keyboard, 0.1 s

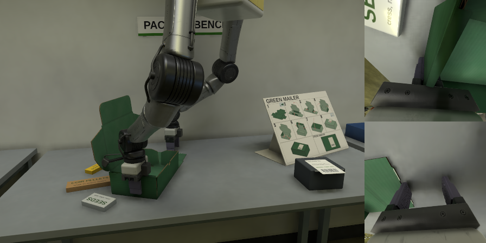R -57 428 1235, 1 100 0, 26 0 97, 70. L -161 416 788, 0 100 1, 26 -1 96, 9. Base. Camera 1245, -1 24 97, 100 3 0

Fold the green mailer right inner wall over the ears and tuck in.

R> f3 L> x1
